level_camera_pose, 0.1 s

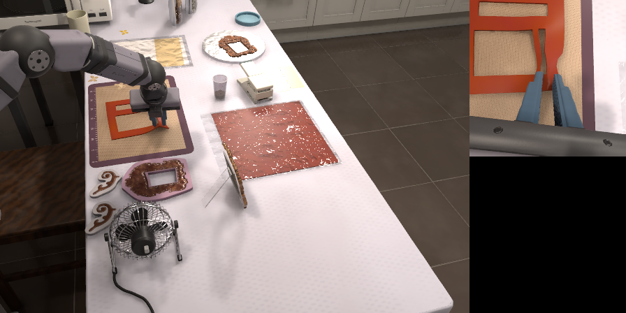R -202 796 989, -7 88 46, 99 0 14, 16. Camera 830, 2 69 73, 100 -3 0
R449699497493588546599500514016

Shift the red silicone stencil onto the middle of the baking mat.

R450703497492588547599500517016
